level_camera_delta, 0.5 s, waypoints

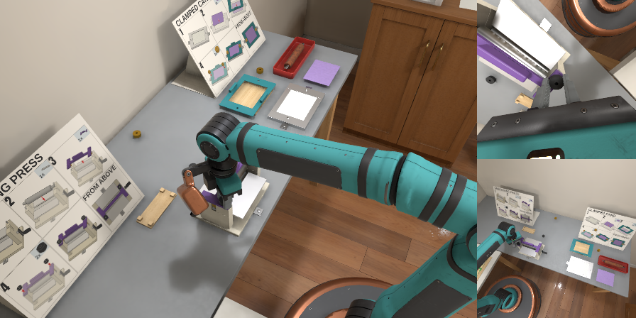R -42 868 638, 0 100 0, 44 0 -90, 26. Camera 1795, -1 75 67, 100 1 0

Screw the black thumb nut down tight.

R501500499500640500474
